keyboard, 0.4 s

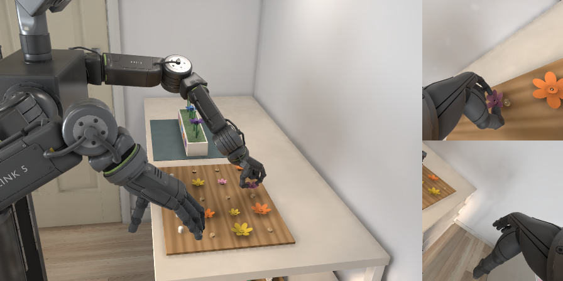R -56 375 480, 0 100 0, 100 0 8, 81, tips 13 -10 103, 18 89 104, 3 90 105, -11 90 102, -24 88 86. L 152 624 1011, 0 100 1, -84 0 -54, 16, tips 14 -19 91, 14 -58 92, 5 -37 56, -8 -34 50, -18 -34 45. Base. Camera 661, 2 42 91, 100 -4 0

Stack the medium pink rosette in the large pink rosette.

L> a29 r38 w72 e2 x15
